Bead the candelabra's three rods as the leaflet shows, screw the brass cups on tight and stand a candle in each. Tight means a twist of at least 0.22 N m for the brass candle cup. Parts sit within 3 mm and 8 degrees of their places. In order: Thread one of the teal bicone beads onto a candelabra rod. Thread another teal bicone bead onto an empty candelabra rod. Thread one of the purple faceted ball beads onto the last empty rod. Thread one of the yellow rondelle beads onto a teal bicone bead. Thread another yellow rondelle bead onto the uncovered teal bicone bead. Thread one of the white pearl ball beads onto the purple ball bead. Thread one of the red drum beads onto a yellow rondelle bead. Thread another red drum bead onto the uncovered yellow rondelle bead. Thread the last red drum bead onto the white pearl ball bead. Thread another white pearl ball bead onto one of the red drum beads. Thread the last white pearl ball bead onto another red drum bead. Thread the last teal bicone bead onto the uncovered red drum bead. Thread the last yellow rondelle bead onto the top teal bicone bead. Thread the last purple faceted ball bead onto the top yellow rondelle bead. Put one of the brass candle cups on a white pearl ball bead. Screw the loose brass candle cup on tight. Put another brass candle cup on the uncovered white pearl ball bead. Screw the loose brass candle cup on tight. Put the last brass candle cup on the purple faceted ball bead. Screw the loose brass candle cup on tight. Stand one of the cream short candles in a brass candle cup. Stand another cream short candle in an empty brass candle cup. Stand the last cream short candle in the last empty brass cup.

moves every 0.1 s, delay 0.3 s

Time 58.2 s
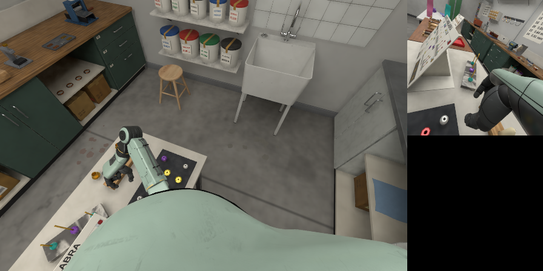C557 R410707321507598481411498455028t520523649i520589650m508552590r487549580e475660276

R540517528502502500500
R539517527502502499500
R537516524501502499500
R532513521502502499500
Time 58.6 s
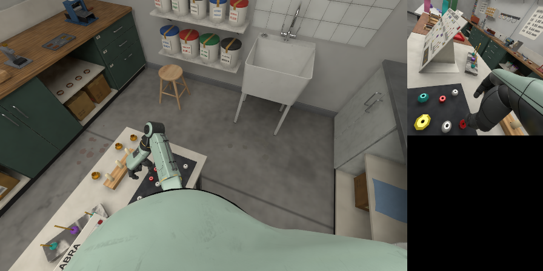C557 R429715334506598483409498458028t520523649i520589650m508552590r487549580e481660281

R526510517
R521507513501501500500
R514505509501501500500
R508504505
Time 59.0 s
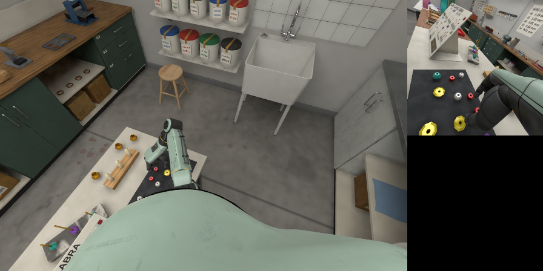C557 R445722344506599484408499462028t520523649i520589650m508552590r487549580e486658287

R503502502
hold
hold
hold
